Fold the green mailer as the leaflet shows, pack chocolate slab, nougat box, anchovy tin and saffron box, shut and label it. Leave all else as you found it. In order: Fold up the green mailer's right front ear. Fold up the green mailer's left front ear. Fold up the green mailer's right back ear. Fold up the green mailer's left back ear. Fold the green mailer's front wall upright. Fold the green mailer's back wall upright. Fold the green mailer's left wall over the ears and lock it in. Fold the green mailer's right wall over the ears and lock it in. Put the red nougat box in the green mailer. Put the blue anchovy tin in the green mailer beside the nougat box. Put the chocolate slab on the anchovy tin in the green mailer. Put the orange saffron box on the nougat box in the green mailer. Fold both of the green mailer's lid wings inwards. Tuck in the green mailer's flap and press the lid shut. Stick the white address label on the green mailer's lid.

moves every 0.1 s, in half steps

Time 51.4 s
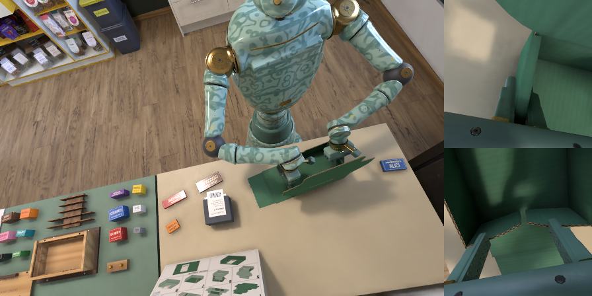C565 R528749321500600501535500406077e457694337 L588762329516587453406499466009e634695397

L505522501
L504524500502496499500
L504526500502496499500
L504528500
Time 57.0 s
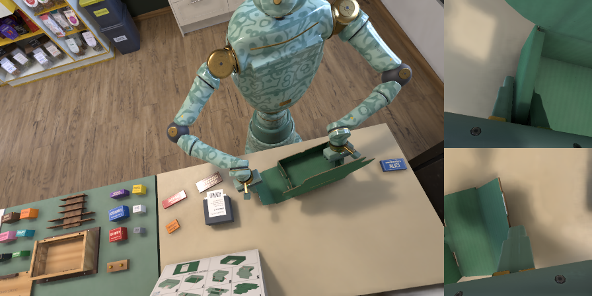C565 R493754305523595481407516467000e420691354 L587764330515589456406500466013e633695397

R510512497512498469500
R510520497512500467500
R515512498511500468500
R524484502506500480500
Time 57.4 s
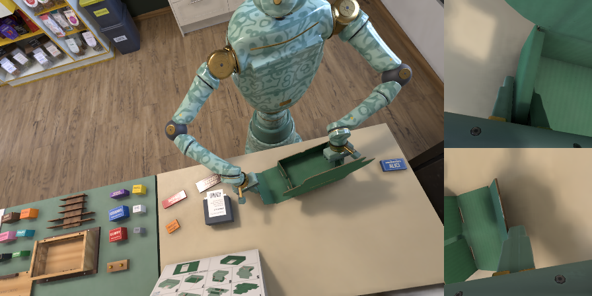C565 R495756305544589489414539468000e417692357 L587764330515589456406500466013e633695397

R535456507
R547440511
R553438514498500501500
R553446514494502509500
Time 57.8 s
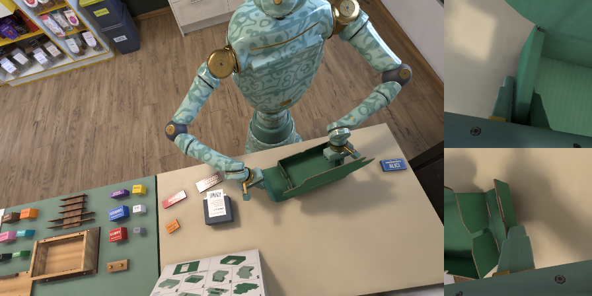C565 R504745308547588489415541469000e419690354 L587764330516589456406500466013e633696397

R553454514489502516500
R557466510484502519500
R559472501479504520530
R552482494477504521500
